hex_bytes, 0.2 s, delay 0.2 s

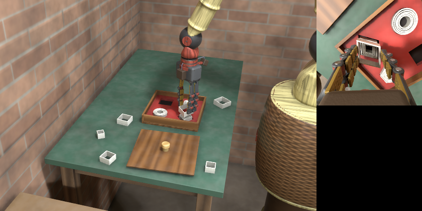R 129 722 1272, 0 100 0, -64 0 77, 49. Base. Camera 1601, 1 50 87, 100 -2 0

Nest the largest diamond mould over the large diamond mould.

801802841800800800A7F800800800
